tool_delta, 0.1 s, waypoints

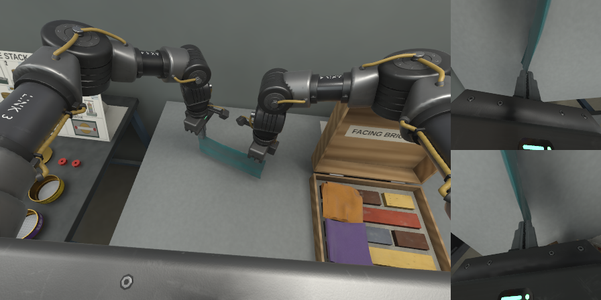R 110 617 360, -1 100 0, 47 1 88, 2. L -84 618 462, 0 100 -1, -46 0 -89, 2. Base. Head 4 57. Camera 778, 0 84 54, 100 0 0

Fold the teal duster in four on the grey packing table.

R500496506500500500498 L499503506500500500498 B500500501 E503504
